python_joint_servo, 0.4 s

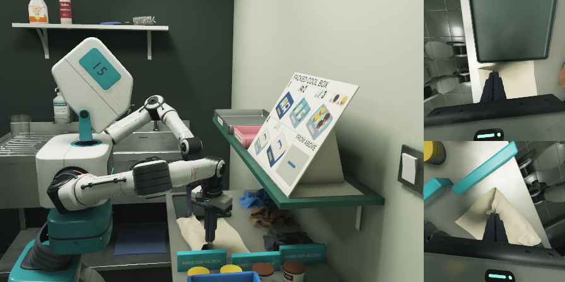R joints 115 39 -114 99 -68 73 6, 469 -151 49, 0 14 -99, -74 66 9, 2. L joints 122 17 -120 99 -60 69 -15, 430 57 50, 0 0 -100, 99 12 0, 2. Torso joints 251. Base. Camera 280 -1344 673, 15 96 -24, 99 -15 1
right.servo_j([1.999, 0.673, -1.987, 1.736, -1.178, 1.270, 0.105])
right.gripper.move(0.002)
left.servo_j([2.136, 0.292, -2.091, 1.731, -1.050, 1.200, -0.259])
left.gripper.move(0.002)
torso.move(0.251)
base.move(0.000, 0.000, 0.000)

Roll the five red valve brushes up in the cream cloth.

right.servo_j([1.996, 0.674, -1.988, 1.734, -1.181, 1.267, 0.104])
right.gripper.move(0.000)
left.servo_j([2.136, 0.291, -2.093, 1.731, -1.051, 1.198, -0.251])
left.gripper.move(0.004)
